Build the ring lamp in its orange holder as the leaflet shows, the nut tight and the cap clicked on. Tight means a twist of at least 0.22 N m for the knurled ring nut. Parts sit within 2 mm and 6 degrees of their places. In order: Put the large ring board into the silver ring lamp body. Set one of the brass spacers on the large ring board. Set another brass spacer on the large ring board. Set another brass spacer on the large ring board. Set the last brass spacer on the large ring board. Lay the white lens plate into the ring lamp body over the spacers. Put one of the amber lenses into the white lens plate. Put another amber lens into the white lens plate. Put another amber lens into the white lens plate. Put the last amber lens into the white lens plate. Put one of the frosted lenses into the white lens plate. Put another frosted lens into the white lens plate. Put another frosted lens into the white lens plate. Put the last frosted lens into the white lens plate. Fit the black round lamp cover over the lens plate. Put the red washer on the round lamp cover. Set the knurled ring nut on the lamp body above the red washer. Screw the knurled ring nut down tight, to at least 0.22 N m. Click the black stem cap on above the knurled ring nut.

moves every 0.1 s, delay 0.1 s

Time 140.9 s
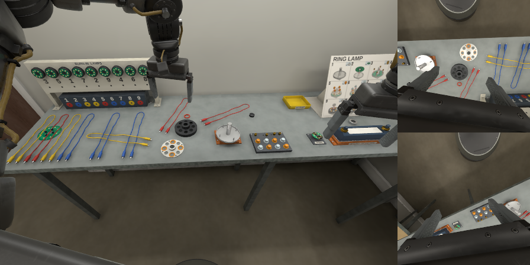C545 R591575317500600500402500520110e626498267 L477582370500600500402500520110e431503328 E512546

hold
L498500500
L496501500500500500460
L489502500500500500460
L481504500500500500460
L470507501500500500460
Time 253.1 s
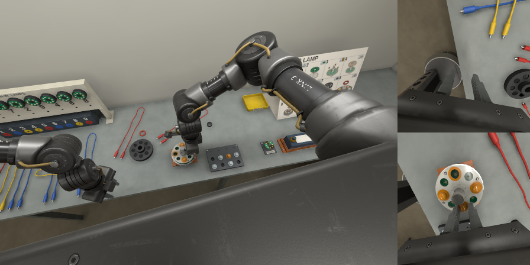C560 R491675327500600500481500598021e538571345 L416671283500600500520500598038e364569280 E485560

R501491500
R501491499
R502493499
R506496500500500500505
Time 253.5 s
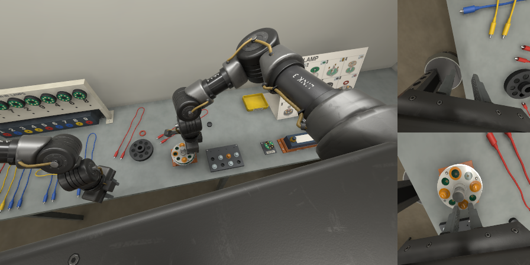C560 R491672327500600500481500598021e538568346 L416671283500600500520500598038e364569280 E485560

R512498500
R520499499
R529499497
R538499497
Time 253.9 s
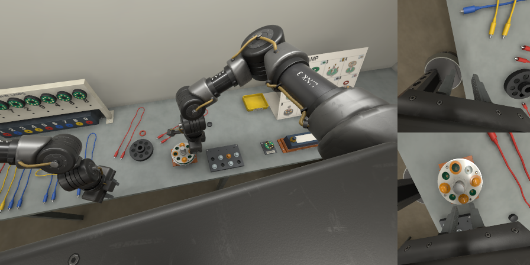C560 R497671327500600500481500598026e545568347 L416671283500600500520500598038e364569280 E485560

R545500496
R550502496e543496504
R552503496
R549504496
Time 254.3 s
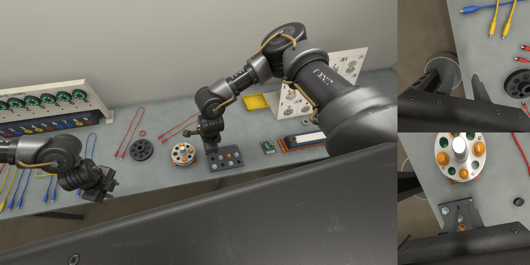C560 R514672326500600501481499598026e561567349 L416671283500600500520500598038e364569280 E485560

R543506496
R535507497e541512493
R527507498e536514492
R518506499
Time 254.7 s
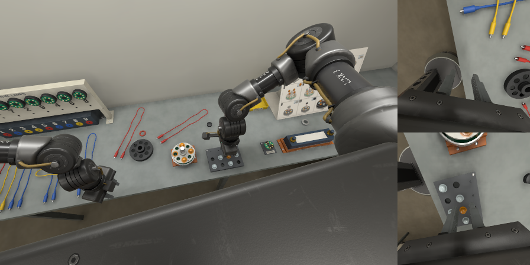C560 R530674325500600500481500598026e577570347 L416672283500600500520500598038e364569280 E485560

R510505499
R504504500
hold
hold
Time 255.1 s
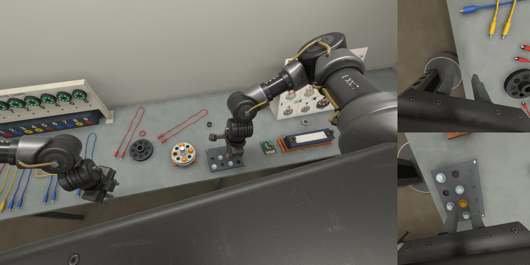C560 R533676324500600500481500598026e580572346 L416672283500600500520500598038e364569280 E485560

hold
hold
hold
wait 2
R500507499
